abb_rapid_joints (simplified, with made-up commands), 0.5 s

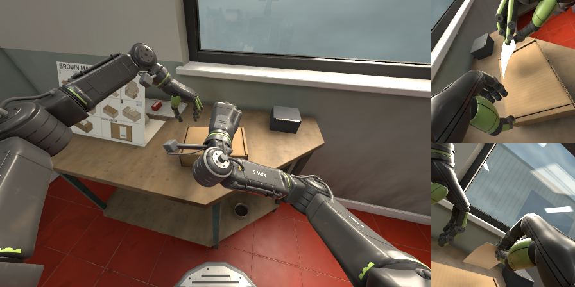R joints 56 9 -66 120 -35 -105 64, 513 -18 186, 81 -10 -58, 56 -19 81, 0, tips 15 39 124, 21 49 125, 5 53 124, -12 53 121, -28 49 109. L joints 95 28 -81 61 117 -77 -45, 576 102 141, -4 -1 -100, -18 98 0, 38, tips 15 -20 125, 21 -73 125, 4 -73 125, -13 -74 122, -27 -76 109. Torso joints 268. Base. Head 0 44. Camera 105 1 461, 72 0 -69, 0 -100 0
T_ROB_R: MoveAbsJ [55.6,8.9,-65.7,119.9,-34.7,-105.0,63.7], v10, fine, tool0;
T_ROB_R: g_MoveTo 0.0;
T_ROB_R: Set_thumb [14.9,38.8,123.6];
T_ROB_R: Set_index [20.9,48.7,125.0];
T_ROB_R: Set_middle [4.6,52.6,124.1];
T_ROB_R: Set_ring [-12.3,53.3,120.6];
T_ROB_R: Set_little [-27.7,49.0,109.4];
T_ROB_L: MoveAbsJ [95.5,27.8,-81.4,61.2,116.6,-77.4,-45.1], v10, fine, tool0;
T_ROB_L: g_MoveTo 38.2;
T_ROB_L: Set_thumb [15.1,-19.9,124.6];
T_ROB_L: Set_index [21.1,-73.1,125.3];
T_ROB_L: Set_middle [3.8,-73.1,125.4];
T_ROB_L: Set_ring [-12.6,-74.1,121.9];
T_ROB_L: Set_little [-27.1,-75.8,109.4];
Set_torso [267.8];
Set_base [0.0,0.0,0.0];
Set_head [0.0,43.5];

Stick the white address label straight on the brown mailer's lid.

T_ROB_R: MoveAbsJ [55.5,4.6,-67.3,114.5,-36.8,-104.0,65.1], v80, fine, tool0;
T_ROB_R: Set_thumb [15.9,47.7,120.7];
T_ROB_R: Set_index [20.7,46.6,123.9];
T_ROB_R: Set_middle [4.7,49.9,122.6];
T_ROB_R: Set_little [-27.6,49.0,109.4];
T_ROB_L: MoveAbsJ [95.0,27.9,-81.5,62.2,116.2,-76.5,-44.5], v20, fine, tool0;
T_ROB_L: g_MoveTo 38.4;
T_ROB_L: Set_thumb [14.9,-19.7,124.6];
T_ROB_L: Set_index [21.2,-73.5,125.4];
T_ROB_L: Set_middle [3.7,-73.0,125.5];
T_ROB_L: Set_ring [-12.6,-73.9,121.9];
T_ROB_L: Set_little [-27.2,-75.7,109.4];
Set_base [0.2,0.0,0.0];
